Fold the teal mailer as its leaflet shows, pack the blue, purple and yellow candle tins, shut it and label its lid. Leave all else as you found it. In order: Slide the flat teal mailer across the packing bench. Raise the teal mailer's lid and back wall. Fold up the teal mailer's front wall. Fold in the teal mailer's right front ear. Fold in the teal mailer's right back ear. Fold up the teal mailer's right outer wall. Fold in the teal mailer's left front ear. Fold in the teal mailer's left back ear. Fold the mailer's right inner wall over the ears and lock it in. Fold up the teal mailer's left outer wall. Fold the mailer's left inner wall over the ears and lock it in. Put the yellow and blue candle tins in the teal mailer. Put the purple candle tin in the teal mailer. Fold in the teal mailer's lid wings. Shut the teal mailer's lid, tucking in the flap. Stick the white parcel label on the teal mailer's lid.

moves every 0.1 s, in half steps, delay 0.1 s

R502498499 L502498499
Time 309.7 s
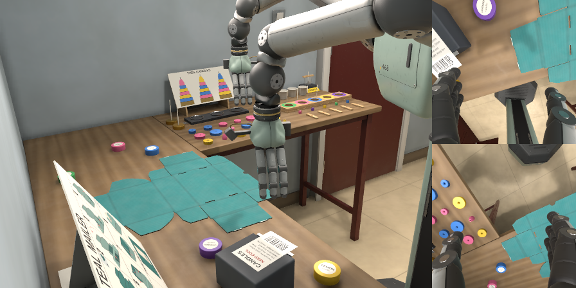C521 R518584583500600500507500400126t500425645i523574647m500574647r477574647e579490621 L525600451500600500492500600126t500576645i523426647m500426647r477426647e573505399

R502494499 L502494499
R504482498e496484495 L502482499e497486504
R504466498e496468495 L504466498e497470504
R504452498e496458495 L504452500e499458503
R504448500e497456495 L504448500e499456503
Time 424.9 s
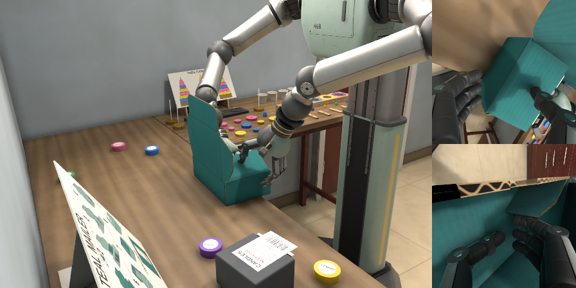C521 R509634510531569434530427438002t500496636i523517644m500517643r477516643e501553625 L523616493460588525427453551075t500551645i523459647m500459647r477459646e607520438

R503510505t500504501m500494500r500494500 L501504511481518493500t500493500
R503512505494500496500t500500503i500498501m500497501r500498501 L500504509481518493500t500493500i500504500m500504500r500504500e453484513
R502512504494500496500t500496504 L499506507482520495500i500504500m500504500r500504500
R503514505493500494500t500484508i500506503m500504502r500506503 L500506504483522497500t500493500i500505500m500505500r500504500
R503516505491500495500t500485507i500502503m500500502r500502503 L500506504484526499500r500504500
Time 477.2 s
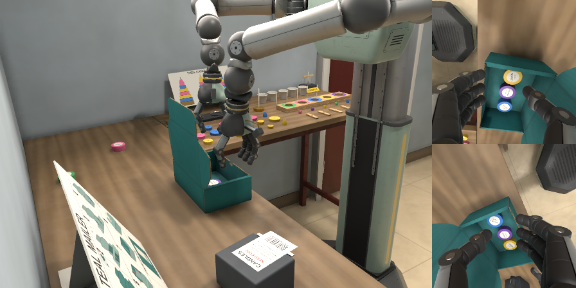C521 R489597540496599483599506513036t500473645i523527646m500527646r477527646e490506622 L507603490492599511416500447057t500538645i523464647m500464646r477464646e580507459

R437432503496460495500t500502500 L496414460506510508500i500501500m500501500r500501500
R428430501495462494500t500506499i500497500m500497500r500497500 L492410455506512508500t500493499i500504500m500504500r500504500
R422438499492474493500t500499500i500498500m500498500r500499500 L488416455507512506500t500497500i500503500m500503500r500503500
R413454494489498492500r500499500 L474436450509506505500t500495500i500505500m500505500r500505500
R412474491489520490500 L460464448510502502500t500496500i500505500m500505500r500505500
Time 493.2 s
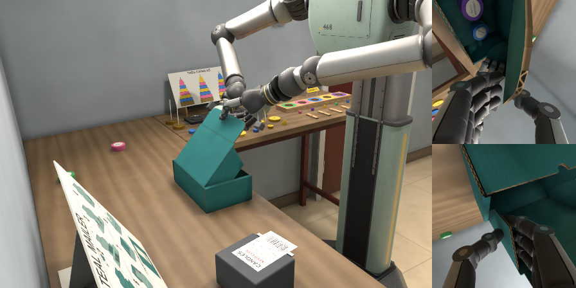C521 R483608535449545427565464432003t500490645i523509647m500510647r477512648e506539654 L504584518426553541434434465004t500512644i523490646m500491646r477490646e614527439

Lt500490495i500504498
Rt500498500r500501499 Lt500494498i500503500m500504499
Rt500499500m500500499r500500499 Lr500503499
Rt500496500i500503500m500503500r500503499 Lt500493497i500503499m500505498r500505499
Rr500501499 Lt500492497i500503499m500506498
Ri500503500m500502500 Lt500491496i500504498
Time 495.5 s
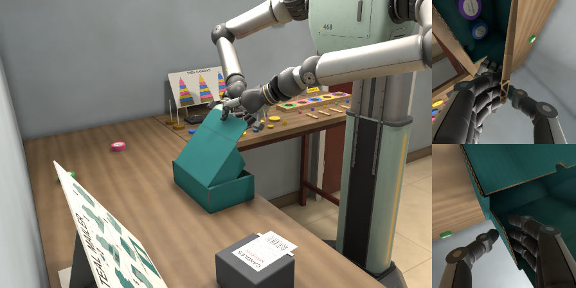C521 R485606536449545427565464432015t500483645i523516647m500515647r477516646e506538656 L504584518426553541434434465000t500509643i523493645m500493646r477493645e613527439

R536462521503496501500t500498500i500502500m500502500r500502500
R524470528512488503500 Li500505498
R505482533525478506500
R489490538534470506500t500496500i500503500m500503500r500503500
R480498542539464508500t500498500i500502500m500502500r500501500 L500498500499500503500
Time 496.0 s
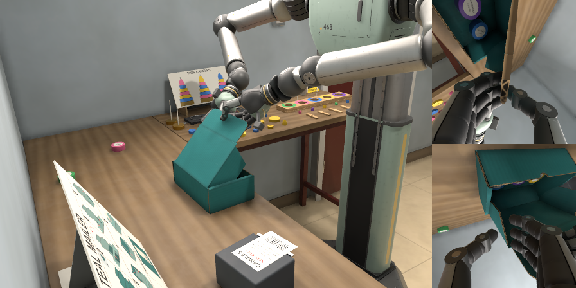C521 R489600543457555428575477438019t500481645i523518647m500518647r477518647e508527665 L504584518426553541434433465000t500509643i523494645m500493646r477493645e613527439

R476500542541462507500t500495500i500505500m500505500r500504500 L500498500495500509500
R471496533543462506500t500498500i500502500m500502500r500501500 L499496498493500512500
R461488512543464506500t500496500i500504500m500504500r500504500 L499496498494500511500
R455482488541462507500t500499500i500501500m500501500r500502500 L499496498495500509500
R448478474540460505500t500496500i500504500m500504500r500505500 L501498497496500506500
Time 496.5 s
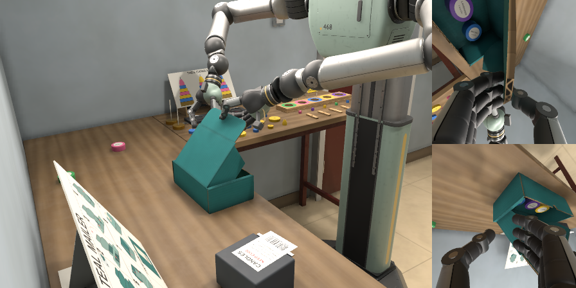C521 R479599549475578442593503464028t500476645i523522647m500522647r477522647e505518663 L503584517421548538440427469000t500509643i523493645m500493646r477494645e615529439

R447476467542462505500t500498500i500501500m500501500r500502500e441470397
R450474464542462505500t500495500i500504500m500504500r500504500 Li500507497r500502500
R454476458540460505500t500495500i500505500m500505500r500505500
R467488438537460504500
R478500415537460503500t500497500
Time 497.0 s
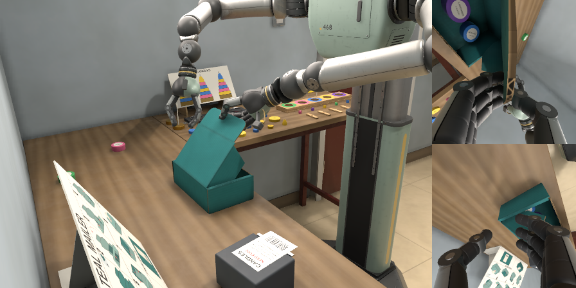C521 R467594541488593464599512499038t500471645i523527647m500527647r477527647e494512641 L503584517421548538440426469000t500510643i523492645m500493646r477494645e615530439

R490510399535458499500
R497512391533460500500
R504516396527466501500
R510520405522474499500e551494321 L503498501
R514526416515482499500e563498342
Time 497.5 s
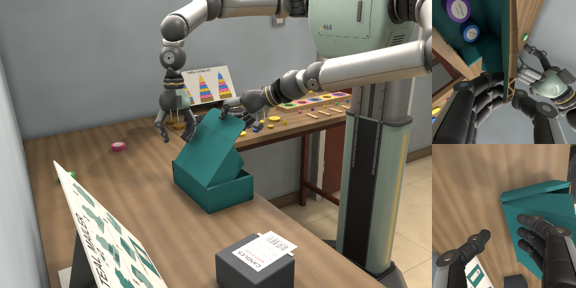C521 R465597515498599489593506536041t500469645i523529647m500529647r477529647e492507593 L503584517421548538440426469000t500510643i523493645m500493646r477494645e615530439

R517526423509486500500
R517524441507490501500
R514518458504494500500
R508506479
hold
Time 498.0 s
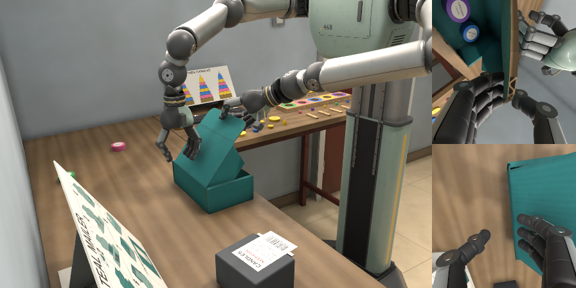C521 R468604498500600498589501546042t500469645i523529647m500529647r477529647e509511560 L503584517421548538440426469000t500510643i523493645m500493646r477494645e615530439

hold
hold
hold
hold
Li500508497m500506498r500503499
R504498509 L500498504
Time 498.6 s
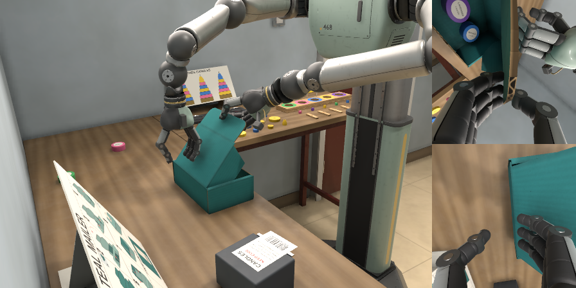C521 R468604497499600497589502546042t500469645i523529647m500529647r477529647e510512559 L503584517421548538440426469000t500510643i523493645m500493646r477494645e615530439

hold
hold
L500498504
hold
R505500506
R510504506500498500500
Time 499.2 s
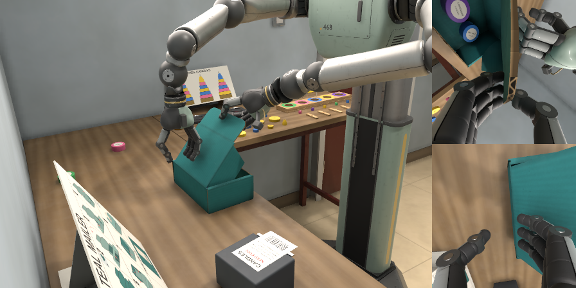C521 R469604498499600497589502546042t500469645i523529647m500529647r477529647e510511560 L503583517421548538440426469000t500510643i523493645m500494646r477494645e615530439

R515508508500496500500
R521512508500496500500 L502500504499500503500
R520512506500496500500 L502502504497500508500
R513506505500496500500 L504504503491498518500
R506500504 L504506503485496525500
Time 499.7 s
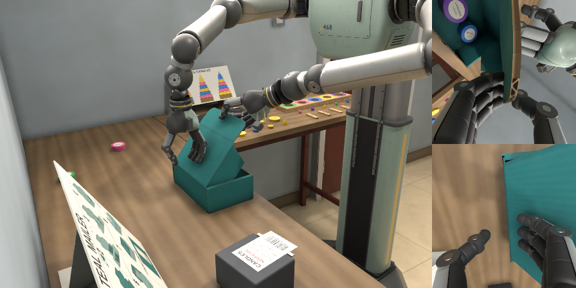C521 R472607499499600498587502549042t500469645i523529647m500529647r477529647e508512562 L503584517418544537445421471000t500510643i523493646m500494646r477495645e616532439

R501496502 L504510503481496531500t500490496i500509496r500502499
L503512501480496534500
R499498503 L503514501479496536500i500510495r500500499e507552519
R499498503 L502514499479498536500m500504498r500502499e501550522
R501498502 L500514500479500536500e500550524
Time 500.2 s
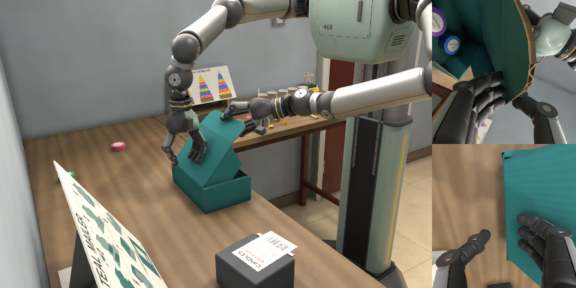C521 R472607498499600498587502549042t500469645i523529647m500529647r477529647e508512561 L503586517407522529472405484000t500511644i523491646m500494646r477496644e619545443

R501496502 L498516501478500537500e496550529
L498518501478498537500
L498518501478498537500
Rr500502500 L498520501478500537500m500503499
Rm500501500r500503500 L495522498477500535500
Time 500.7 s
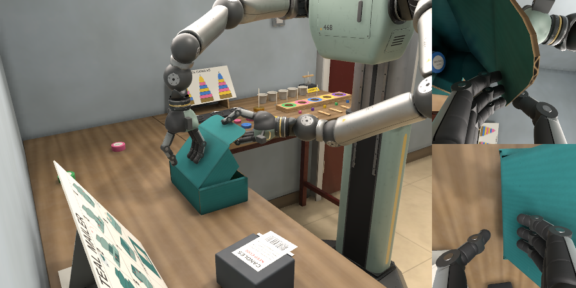C521 R471606498499600498587502549041t500469645i523529647m500528647r477527646e509512561 L503591517404496527504400502000t500512644i523489646m500494645r477498644e618557451

L489524496477498535500
Ri500501500m500503500r500505501 L486526493480498534500
L481526489483500526500
Ri500503500r500506501 L480524485488498517500
Ri500504500m500505500r500507501 L480518485492498511500
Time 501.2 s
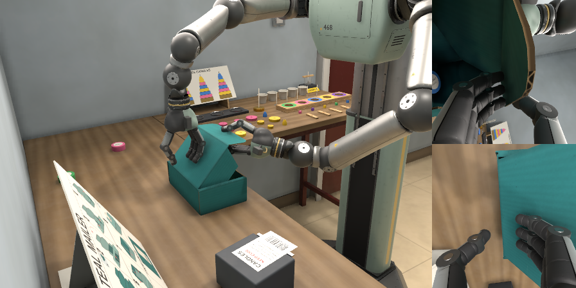C521 R471605498499600497587502549039t500469645i523526646m500526646r477526646e509512560 L501596517407478529528405515000t500512644i523493645m500495645r477497644e616566460

R507506506i500505500m500506500r500508501 L481512487496498506500t500487494i500507497r500502499
Rm500507500 Li500504498m500502500
Ri500507501m500508501r500509501 L489498492t500488495r500506498
Rm500508501r500510501 L492496493
Ri500507501m500509501
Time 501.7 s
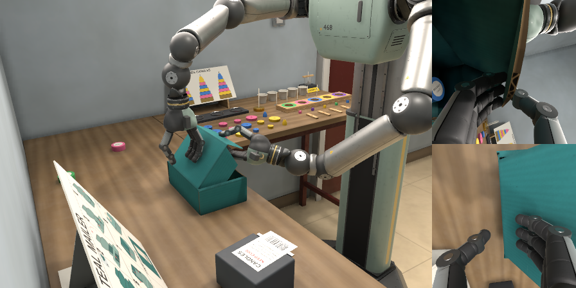C521 R471605498500600497587502549039t500469645i523527646m500526646r477526646e509512560 L500599516408475530531407518000t500511644i523496644m500495646r477494645e614569464

Ri500508501r500510501 L492496493t500490496i500501499m500501499
R510508506m500509501r500511501 L487498491503498496500t500492497i500500501r500505498
R508508507i500508501m500509501 L479502488505500491500t500495498i500500501m500500499r500503499
R506508508i500508501m500510501r500511501 L473502486507502488500t500499499i500501500m500500501r500501499
R506510508i500508501r500511501 L470504488511502481500t500500499i500500499r500502500
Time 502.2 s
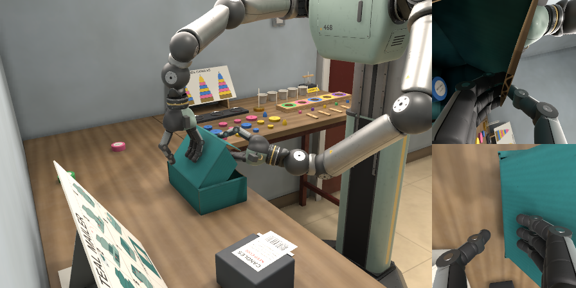C521 R470605497500600497587502549040t500469645i523528647m500528646r477527646e510512560 L498600515407478530528405516000t500512644i523496644m500494645r477491646e614568463

R503510507501500502500m500509501r500511501 L475504490514502478500t500499500i500499500m500499501r500503499
R503510507 L483502492515500475500t500498500i500498500m500499500r500505498e492472477
R503512507m500508501 L486502493515498471500t500498500i500498500r500506497
R502512508500500500500 L489504494517498466500t500499499i500496500m500497499r500506496
R501512506m500507501r500508501 L489504496520496462500t500502499i500491501m500491500r500503496
